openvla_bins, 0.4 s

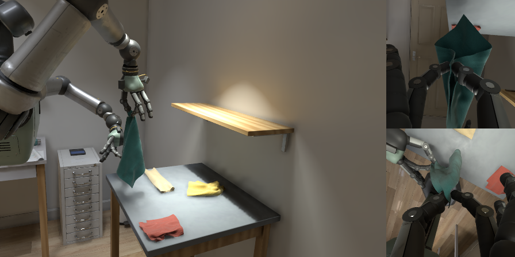R -242 -65 1076, -6 93 35, 86 23 -46, 0, tips 0 -8 146, 23 77 145, 0 7 148, -23 77 145. L -307 113 1189, 35 62 -70, 90 -3 43, 0, tips 0 10 146, 23 -83 144, 0 -6 148, -23 -86 142. Base. Camera 560, 7 -97 -22

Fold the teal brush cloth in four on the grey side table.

130 129 127 128 128 129 0 128 128 128 128 128 128 128 128 128 128 128 128 130 129 127 128 128 128 1 128 128 128 128 128 128 128 128 128 128 126 127 123 138 128
